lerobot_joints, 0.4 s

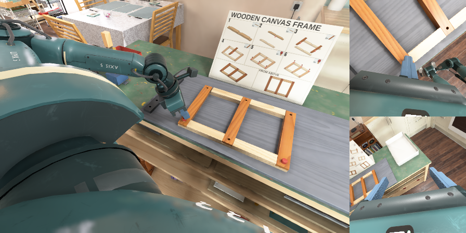R joints 22 102 27 125 -80 82 43, 375 -347 1287, 76 3 -64, -1 -100 -6, 110. L joints 75 96 -92 127 -100 50 3, 373 357 920, 38 -22 -90, -50 -87 0, 0. Torso joints 407. Base. Head 51 46. Camera 80 62 1336, 44 54 -72, 77 -64 0
{"right_j1.pos": 22.5, "right_j2.pos": 102.2, "right_j3.pos": 27.5, "right_j4.pos": 125.2, "right_j5.pos": -80.0, "right_j6.pos": 82.4, "right_j7.pos": 43.0, "right_grip.pos": 100, "left_j1.pos": 74.8, "left_j2.pos": 95.8, "left_j3.pos": -91.8, "left_j4.pos": 126.8, "left_j5.pos": -100.4, "left_j6.pos": 49.8, "left_j7.pos": 2.7, "left_grip.pos": 0, "t1.pos": 407.1, "forward.pos": 0.0, "left.pos": 0.0, "turn_left.pos": 0.0, "pan.pos": 50.5, "tilt.pos": 45.8}

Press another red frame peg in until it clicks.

{"right_j1.pos": 21.6, "right_j2.pos": 103.2, "right_j3.pos": 27.5, "right_j4.pos": 124.9, "right_j5.pos": -79.8, "right_j6.pos": 81.4, "right_j7.pos": 43.1, "right_grip.pos": 100, "left_j1.pos": 72.9, "left_j2.pos": 94.5, "left_j3.pos": -93.5, "left_j4.pos": 125.3, "left_j5.pos": -102.2, "left_j6.pos": 47.2, "left_j7.pos": 3.1, "left_grip.pos": 0, "t1.pos": 406.4, "forward.pos": 0.0, "left.pos": -0.1, "turn_left.pos": 0.0, "pan.pos": 50.5, "tilt.pos": 45.8}
